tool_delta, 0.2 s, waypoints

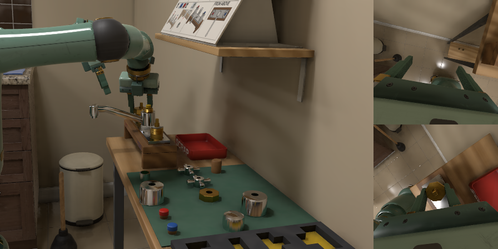R -127 292 1255, 3 94 34, 100 0 -6, 42. L -279 266 1476, 33 94 10, 29 0 -96, 110. Base. Camera 385, 1 25 97, 100 -4 0

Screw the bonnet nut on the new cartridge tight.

R500501500492500523490 L500500500 B500500500
